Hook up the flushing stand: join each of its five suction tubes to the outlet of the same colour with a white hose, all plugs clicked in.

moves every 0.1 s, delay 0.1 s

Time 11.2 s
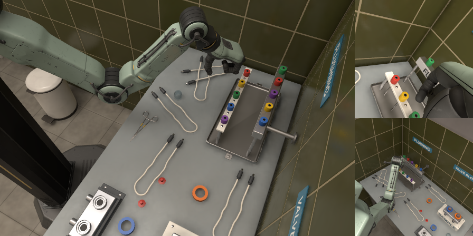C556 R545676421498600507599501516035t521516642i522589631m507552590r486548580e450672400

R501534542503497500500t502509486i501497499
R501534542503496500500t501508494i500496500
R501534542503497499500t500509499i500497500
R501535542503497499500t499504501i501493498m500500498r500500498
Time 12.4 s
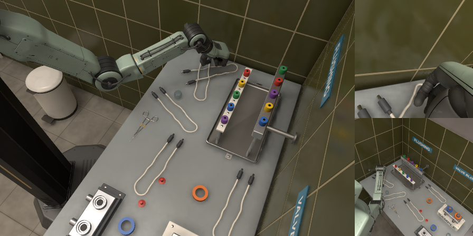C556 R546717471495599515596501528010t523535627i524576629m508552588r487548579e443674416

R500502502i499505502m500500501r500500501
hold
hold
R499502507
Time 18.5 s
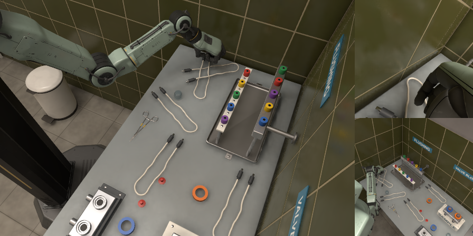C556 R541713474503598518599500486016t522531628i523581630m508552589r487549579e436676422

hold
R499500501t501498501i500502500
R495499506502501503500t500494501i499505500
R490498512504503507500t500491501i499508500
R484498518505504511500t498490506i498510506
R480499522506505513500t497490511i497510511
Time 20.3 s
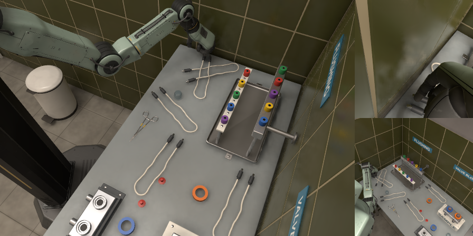C556 R532715493483594530594525478046t519511647i519601649m508552589r487549579e442669431

R501515504500501499500
R499509497
R499502494
R498501493
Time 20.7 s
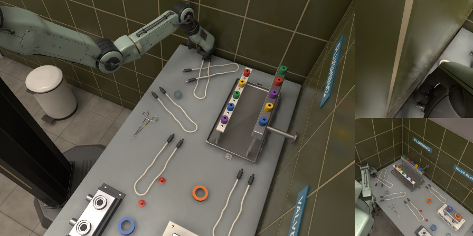C556 R532720494484594530594524477046t519511647i520600649m508552589r487549579e441669431

R499501494
R499501496
hold
R497501499
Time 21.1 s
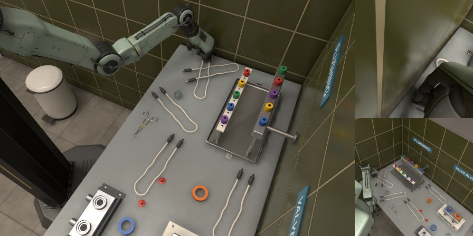C556 R532720492484594530594524477046t519511647i520600649m508552589r487549579e440671429

R494501500
R490501501
R488501501
R487501501
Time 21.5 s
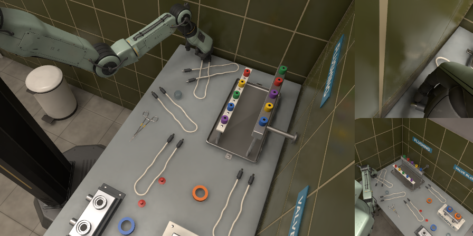C556 R529720492484594530594524477046t519511647i520601649m508552589r487549579e438673429

R486501501i499500499
R485501502
R486501502
R489500501
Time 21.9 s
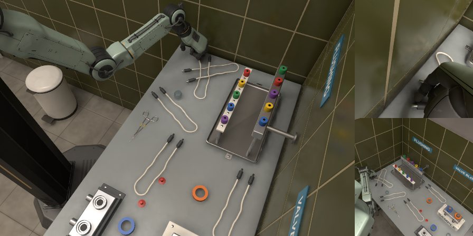C556 R523720493484594530594523477046t519511647i519601648m508552589r487549579e433676428

R492500501t500500499i500497497
R497496501t500503495i501497497
R501491500t501510501i502490500m500500499r500500499
R503487499t502526498i503476497m500500496r500500497
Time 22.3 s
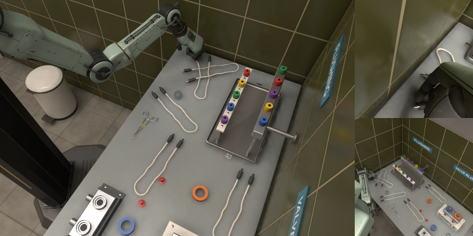C556 R520719493484594530594524477042t520514645i519598645m508552589r487549579e432676428

R502487498t500499499i500499495m500500501r500500501
R502493495500498497500t500493493i500506492m500500502
R502500491499496495500t500490491i500510493
R501504488499495494500t500499490i501501492
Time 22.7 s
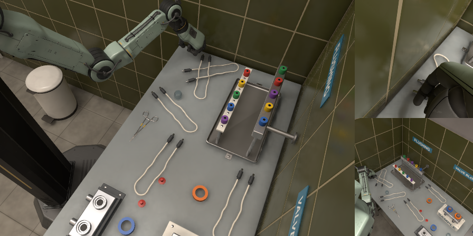C556 R521715491486594530595521479034t520519642i520592639m508552589r487549580e432677426

R502503488499495494500t501503491i501497493
R501505488499495494500t501505492i501496495
R501504489499494493500t501505495i501496498
R501504489500494493500i501496499
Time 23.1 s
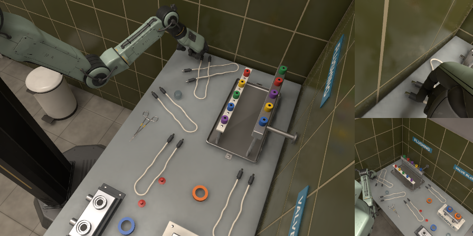C556 R522717486492596527598512486029t522523630i522589631m508552590r487549580e427682421

R501504488500495494500t501504499i501495500
R501504488499495494500t500506500i500495500
R501504489499496494500t500503500i500495499
R500502494500497496500t501509497i502488496m500500497r500500497
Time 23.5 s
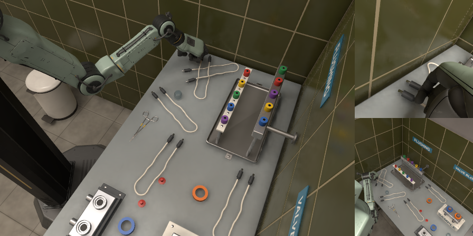C556 R523718481499597526600502494020t522528629i523583630m508552590r487549580e423685416

R500501498500499499500t500498500i500499500m499500500r500499500
Rt500500501m500500501
Rt500499501r500500501
R501500500
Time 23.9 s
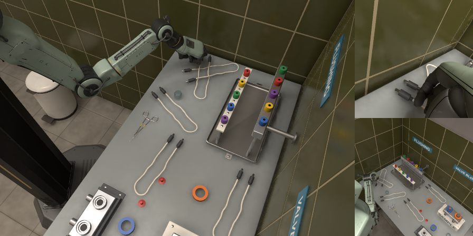C556 R523719480501597526600500496017t522530629i523580630m508552589r487548580e422685416

R508499498499502500500
R518498496497503500500
R528498495495505501500
R534500493494506501500
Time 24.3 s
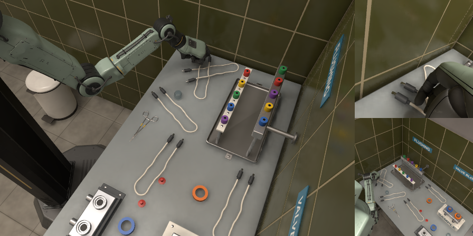C556 R528719478502597523600500493016t522531628i523581630m508552590r487548579e428682419

R531499493494506500500
R523499495496504500500
R512498497498502500500
R504499498
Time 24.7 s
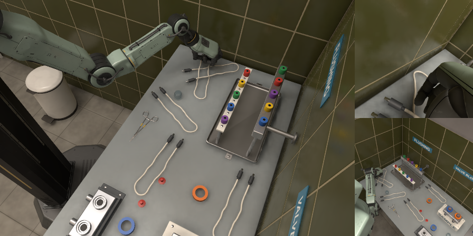C556 R540718476501599516599501486016t522531628i523581630m508552590r487548579e436676423

hold
hold
R491499503499502500500
R482498506498503500500
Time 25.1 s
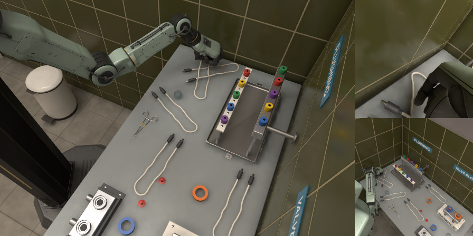C556 R540718476502599515599501484016t522531628i523581630m508552590r487548579e436676423

R478499507497503500500
R479500506497503500500
R487500504498502501500
R496500501499501501500
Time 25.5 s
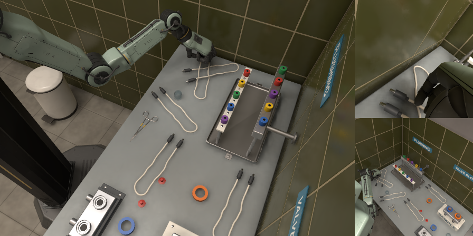C556 R531718478502599511598500480016t522531628i523581630m508552590r487548579e431679424

hold
hold
R509500497502498500500
R518500494504496499500
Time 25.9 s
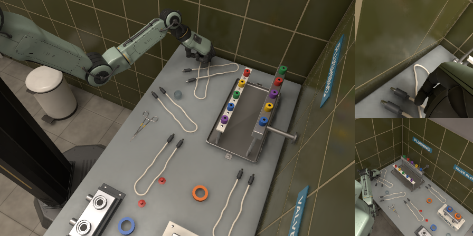C556 R533718478502599512598500481016t522531628i523581630m508552590r487548579e432678424

R523501493504495499500
R521502493504495499500
R513501495503497499500
hold
